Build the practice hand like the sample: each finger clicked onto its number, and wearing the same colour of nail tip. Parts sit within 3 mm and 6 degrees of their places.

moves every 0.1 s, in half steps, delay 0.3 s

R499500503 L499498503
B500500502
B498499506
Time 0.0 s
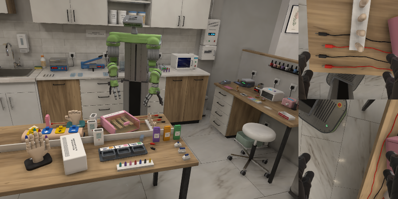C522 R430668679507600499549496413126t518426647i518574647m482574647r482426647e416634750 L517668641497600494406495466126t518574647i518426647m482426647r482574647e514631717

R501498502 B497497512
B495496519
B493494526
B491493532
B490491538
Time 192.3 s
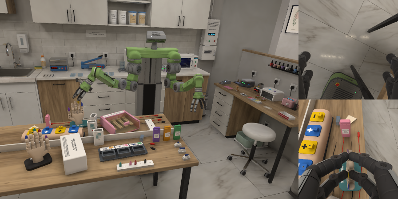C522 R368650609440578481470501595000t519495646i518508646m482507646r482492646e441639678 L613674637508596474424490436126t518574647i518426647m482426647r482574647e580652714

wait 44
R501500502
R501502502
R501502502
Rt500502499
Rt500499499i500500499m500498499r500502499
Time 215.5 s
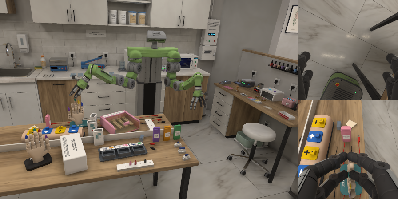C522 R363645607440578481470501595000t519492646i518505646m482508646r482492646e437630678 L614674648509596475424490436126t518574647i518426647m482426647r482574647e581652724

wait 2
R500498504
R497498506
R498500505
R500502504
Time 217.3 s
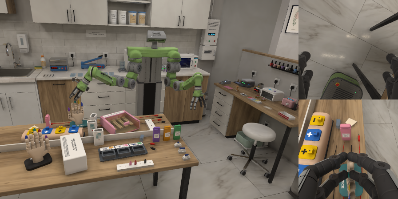C522 R362649607440578481470501595000t519492646i518505646m482508646r482492646e437632679 L614674648509596475424490436126t518574647i518426647m482426647r482574647e581652724

R502498504t500495500i500506500m500503500r500496500
Rt500492501i500510501m500507501r500493501
Ri500509501m500507501r500493501
Rt500497500
Ri500502500m500502500r500498500
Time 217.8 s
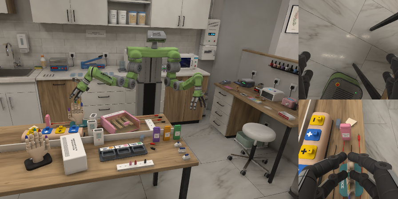C522 R362649607440578481470501595003t519489646i518508646m482509646r482490646e437633679 L614674648509596475424490436126t518574647i518426647m482426647r482574647e581652724

hold
hold
R505472502500496500500
R513450500500486500500
R532448492498462501500
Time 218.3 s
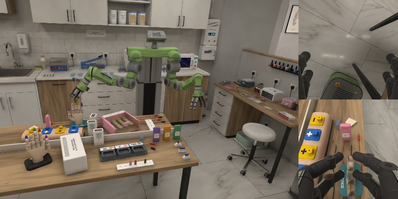C522 R362649607440578481470501595015t519485646i518515647m482515647r482485647e437633679 L614674648509596475424490436126t518574647i518426647m482426647r482574647e581652724

R551470486500438500500
R565490481499422498500
R568506479499414498500
R569520476501412497500
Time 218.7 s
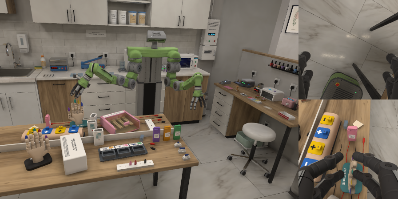C522 R367642605444578470453501589015t519485646i518515647m482515647r482485647e437631680 L614674648509596475424490436126t518574647i518426647m482426647r482574647e581652724

R569526476501412497500
R571534475499412498500
R571540475499410498500e479510500
R571544475501410497500e474504487
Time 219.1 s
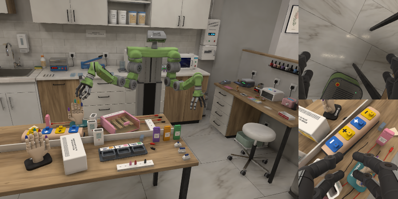C522 R381643600471578445412501547015t519485646i518515647m482515647r482485647e438635687 L614674648509596474424490436126t518574647i518426647m482426647r482574647e581652724

R569544476501412497500e472494474
R569544476500412496500
R569544476500412496500
R563540477499420498500
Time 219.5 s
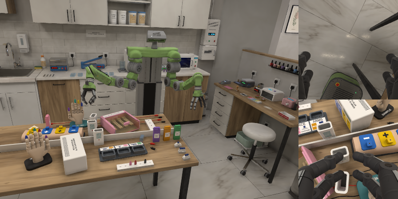C522 R396652594509579439401501487015t519485646i518515647m482515647r482485647e434637687 L614674648508596474424490436126t518574647i518426647m482426647r482574647e581652724

R556534481499430498500e483472448
R543524488499448498500e487482455
R532516492499462498500e491488464 Le501500497
R517506498500480500500
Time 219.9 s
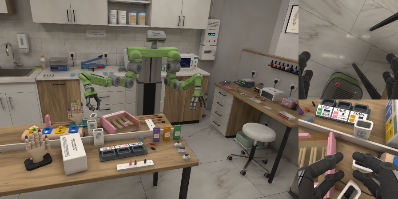C522 R410661589543578454425503434015t519485646i518515647m482515647r482485647e429632678 L614674648509596475424490436126t518574647i518426647m482426647r482574647e581652724

hold
R502498504
hold
hold
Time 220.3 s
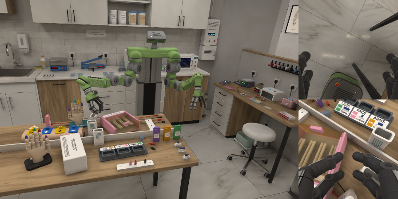C522 R416664587553578466442503418015t519485646i518515647m482515647r482485647e427629671 L614674648509596475424490436126t518574647i518426647m482426647r482574647e581652724

B500497503
B500491509
B501483517
B501476523
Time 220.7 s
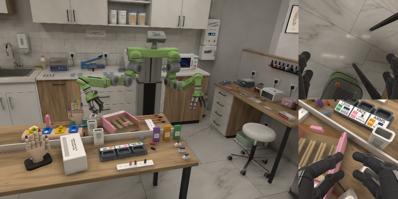C522 R416664587553578466442503419015t519485646i518515647m482515647r482485647e427629671 L614674648509596474424490436126t518574647i518426647m482426647r482574647e581652724

B502469529
B502463535
B503457541
B503452547
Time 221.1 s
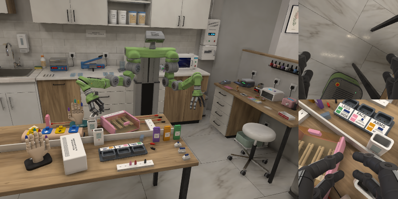C522 R418664580554578468446503416015t519485646i518515647m482515647r482485647e425629666 L613674651510596475428489432126t518574647i518426647m482426647r482574647e577652726

B504448551
B504444555
B505440558
B505437562
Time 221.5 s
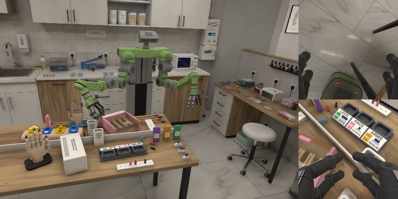C522 R424664564558578475457503410015t519485646i518515647m482515647r482485647e420629651 L609674658513596476436490423126t518574647i518426647m482426647r482574647e564652727

B505435563
B505433564
B506433565
B506434565
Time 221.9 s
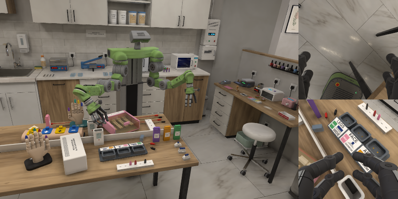C522 R435664543561578485473503404015t519485646i518515647m482515647r482485647e417629629 L601674667517596479450490414126t518574647i518426647m482426647r482574647e547652728

B506435564
B505436562
B505439559
B504442556
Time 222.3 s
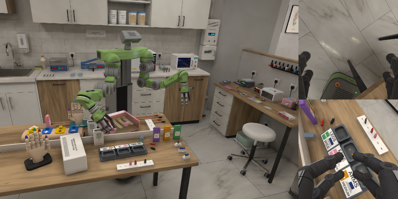C522 R451664523563578497491503400015t519485646i518515647m482515647r482485647e418629604 L591674675520596482467490406126t518574647i518426647m482426647r482574647e527652725

B504446552
B503450548
B503456543
B502462537
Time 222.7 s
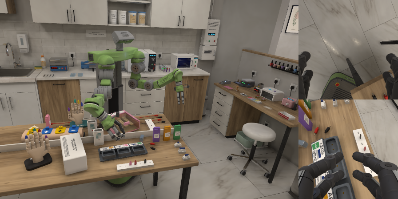C522 R469664507562578508508503400015t519485646i518515647m482515647r482485647e423629581 L581674681523596486483490402126t518574647i518426647m482426647r482574647e509652719

B502468532
B501474525
B501481519
B500488511
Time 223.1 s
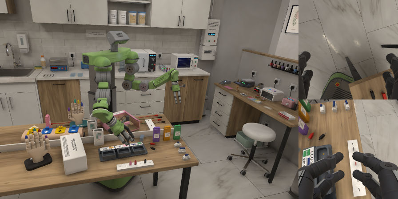C522 R483664498561578515519504402015t519485646i518515647m482515647r482485647e429629565 L574674684524596489495490401126t518574647i518426647m482426647r482574647e497652713

B500495505
hold
hold
R502522504
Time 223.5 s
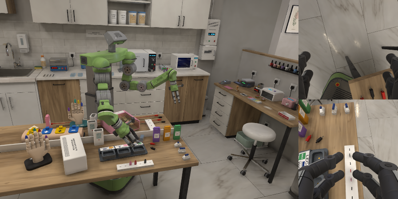C522 R489664494560578518524504403015t519485646i518515647m482515647r482485647e432629558 L571674685525596490500490401126t518574647i518426647m482426647r482574647e491652710

R504550503
R511580503500498500500
R518592504
R517596507500498500500
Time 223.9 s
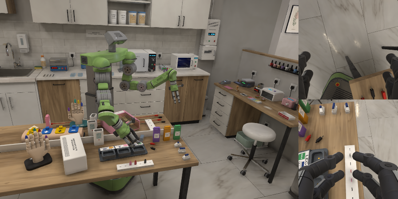C522 R489667495560578518524503403015t519485646i518515647m482515647r482485647e432630558 L571674686525596490500490401126t518574647i518426647m482426647r482574647e491652710

R510588506
R505568504
R500546504499500498500
R499520503
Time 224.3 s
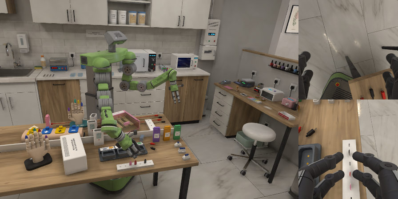C522 R492686495560578519526504403015t519485646i518515647m482515647r482485647e434639558 L571674685525596490500490401126t518574647i518426647m482426647r482574647e491652710

hold
hold
R499498503t500502501i500497500m500497500r500503500
Rt500504501i500495500m500495500r500505500
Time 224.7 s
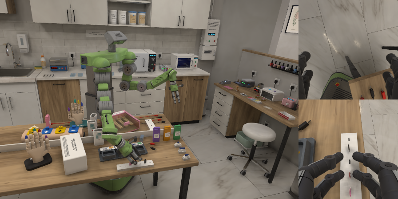C522 R493695496560577519526504404015t519485646i518515647m482515647r482485647e434644558 L571674685525596490500490401126t518574647i518426647m482426647r482574647e491652710

Rt500505500i500495500m500495500
Rt500506500i500494500m500495500r500505500
Rt500506500i500494500m500495500r500505500
Rt500505500i500494500m500495500r500505500
Rt500502500i500498500m500497500r500503500
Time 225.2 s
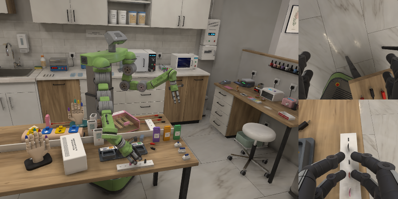C522 R493695496560578519526504403007t519488647i518512647m482511647r482488647e434644558 L571674685525596490500490401126t518574647i518426647m482426647r482574647e491652710

Rt500503498i500494497m500494497r500505497
Ri500495497r500505497
Rm500495497
hold
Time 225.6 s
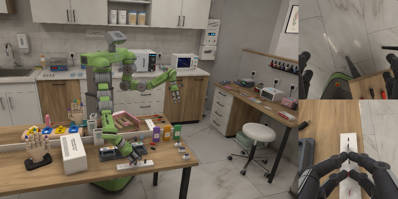C522 R493695496560578519526504403000t519493647i518507648m482508648r482492647e434644558 L571674685525596490500490401126t518574647i518426647m482426647r482574647e491652710

R499492503
R497472504
R496446502500504500500
R484420495498516501500
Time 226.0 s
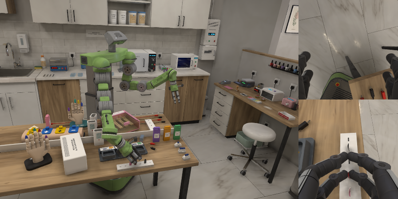C522 R493695496560578519526504403000t519493646i518506646m482507646r482492646e434644558 L571674685525596490500490401126t518574647i518426647m482426647r482574647e491652710

R470404487498532501500
R450408475500554500500
R437422468500572500500
R427434462500582500500
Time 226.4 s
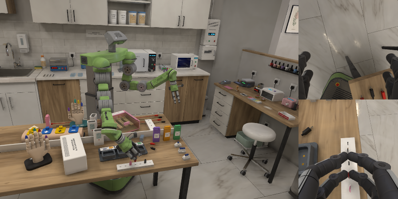C522 R492686495561578516521503402000t519493646i518506646m482508646r482492646e433641559 L571674685525596490500490401126t518574647i518426647m482426647r482574647e491652710

R429436461500582500500e481520540
R431436461500582500500e490510531
R432436460498582501500e497500524
R431434461498584501500e504488516
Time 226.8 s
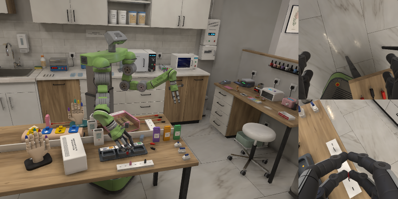C522 R480669487561578486475503403000t519493646i518506646m482508646r482492646e427643568 L571674685525596490500490401126t518574647i518426647m482426647r482574647e491652710

R431436461499584503500e510482506
R431438461499584503500e517474493
R431436461499582503500
R431436461498584501500
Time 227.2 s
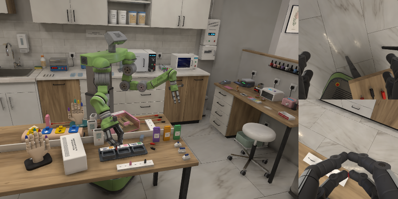C522 R465656478543578455425503433000t519493646i518506646m482508646r482492646e425643573 L571674685525596490500490401126t518574647i518426647m482426647r482574647e491652709

R433436461497582504500t500502499i500497498
R439442467497576504500
R446448472499566503500
R460462481499550503500
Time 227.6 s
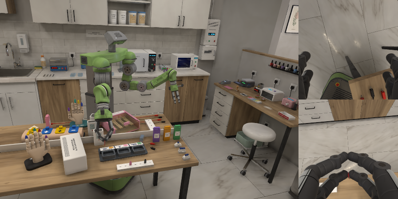C522 R449643468510578438401502486000t519493646i518506646m482508646r482492646e428636571 L571674685525596490500490401126t518574647i518426647m482426647r482574647e491652709

R472472486499534503500
R485484494498518501500
hold
hold
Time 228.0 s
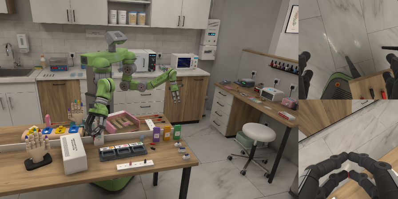C522 R437633462481578440405501532000t519494646i518507646m482508646r482492646e432623564 L571674685525596490500490401126t518574647i518426647m482426647r482574647e491652710

hold
hold
R499500503
hold
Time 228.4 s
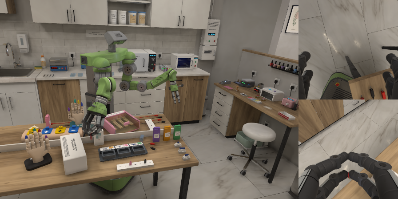C522 R436631461476577441408501540000t519494646i518507646m482508646r482492646e432620563 L571674685525596490500490401126t518574647i518426647m482426647r482574647e491652710

hold
R499498503
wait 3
B500504496
Ri500496499 B500511489
B500521479
R500492509500500500500 B500530471
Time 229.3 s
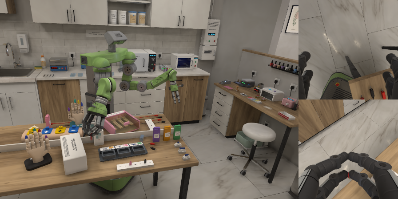C522 R436632461476577441408501540000t519494646i518507646m482508646r482492646e433620563 L571674685525596490500490401126t518574647i518426647m482426647r482574647e491652710

R501492511i500496498 B500538463
B501545456
B502552449
B502558443
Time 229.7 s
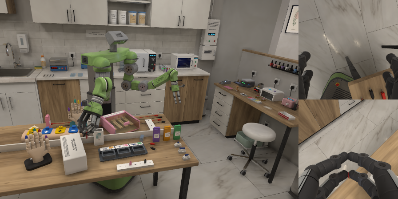C522 R427632466473578443410501545000t519493646i518506646m482508646r482492646e430620569 L574674683525596489495490401126t518574647i518426647m482426647r482574647e496652712

B502563438
B502567434
B503571430
B504573428
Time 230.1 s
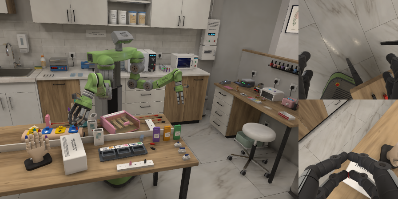C522 R407632486465578448418501557000t519493646i518506646m482508646r482492646e424620586 L583674680523596485481490402126t518574647i518426647m482426647r482574647e509652719

B504575427
B503575427
B503574428
B504571429
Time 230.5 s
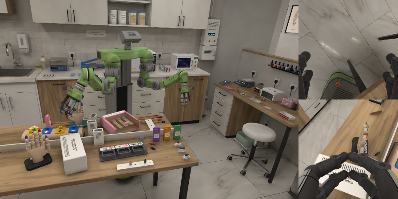C522 R383632517455578455430501572000t519493646i518506646m482508646r482492646e419620612 L594674673519596481462490408126t518574647i518426647m482426647r482574647e530652725

B503568433
B503565436
B502560441
B502554447
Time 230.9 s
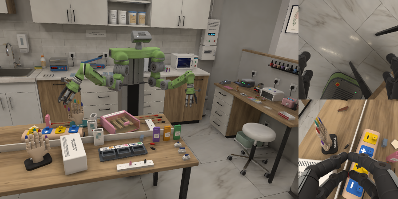C522 R366632553447577466447501585000t519493646i518506646m482508646r482492646e421620639 L604674662515596478444490418126t518574647i518426647m482426647r482574647e552652727

B501547454
B501540461
B500532468
B500524477
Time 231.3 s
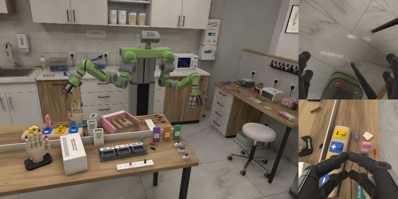C522 R357632586442577475462501592000t519493646i518506646m482508646r482492646e426620661 L611674652511596475431490429126t518574647i518426647m482426647r482574647e570652725

B500515485
hold
hold
hold
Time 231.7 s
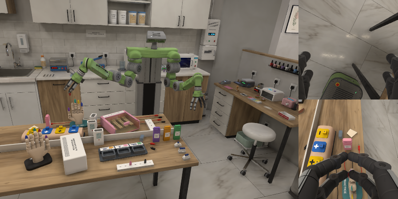C522 R355632605440577481471501596000t519493646i518506646m482508646r482492646e430620673 L614674646508596475424490436126t518574647i518426647m482426647r482574647e580652723

hold
hold
hold
hold
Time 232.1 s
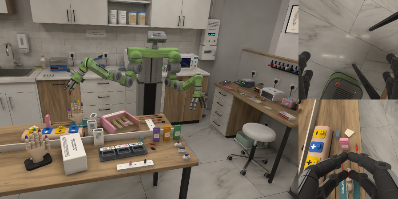C522 R354632606440578482472501596000t519493646i518506646m482508646r482492646e431620674 L614674645508596474423490437126t518574647i518426647m482426647r482574647e581652722

hold
hold
R506516499500498500500
R513534495
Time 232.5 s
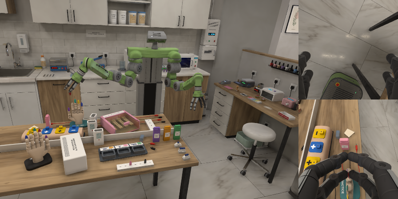C522 R355632606439577482472501596000t519493646i518506646m482508646r482492646e431620674 L614674645508596474423490437126t518574647i518426647m482426647r482574647e581652722

R515552494500498500500
R513558495500498500500
R508556498
R505544502
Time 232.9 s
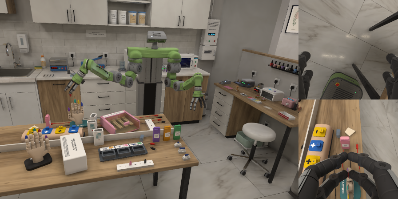C522 R355635606440578481471501596000t519493646i518506646m482508646r482492646e432623674 L614674645508596474423490437126t518574647i518426647m482426647r482574647e581652722

R502532504
R502522504
R502510504
hold
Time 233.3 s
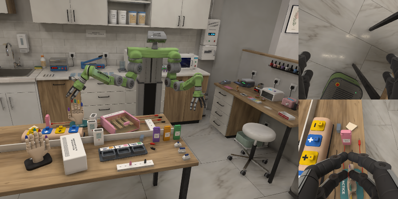C522 R357647605440578481470501596000t519493646i518506646m482508646r482492646e433630675 L614674645508596474423490437126t518574647i518426647m482426647r482574647e581652722

hold
hold
R501498502
hold
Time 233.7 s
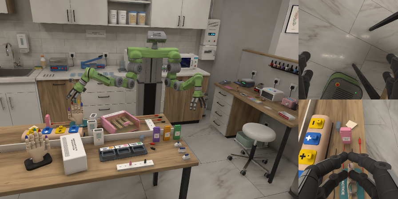C522 R357650605440578481470501596000t519493646i518506646m482508646r482492646e434632676 L614674645508596474423490437126t518574647i518426647m482426647r482574647e581652722

R501498506
R502498508
R501500506
hold
R502502504
R502504504
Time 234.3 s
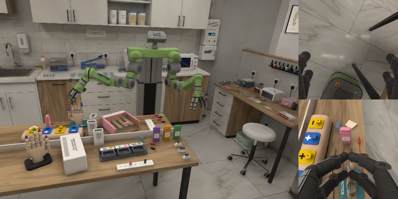C522 R357650605440578481470501595000t519493646i518506646m482508646r482492646e434633676 L614674645508596474423490437126t518574647i518426647m482426647r482574647e581652722

R502504504i500497498
R501502502
Ri500497499
hold
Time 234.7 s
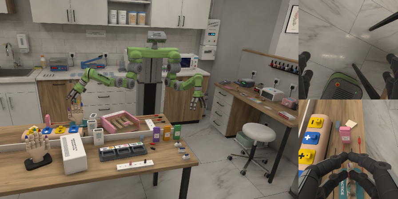C522 R357651605440578481470501596000t519493646i518506646m482508646r482492646e434633676 L614674645508596474423490437126t518574647i518426647m482426647r482574647e581652722

hold
hold
hold
R503496505
hold
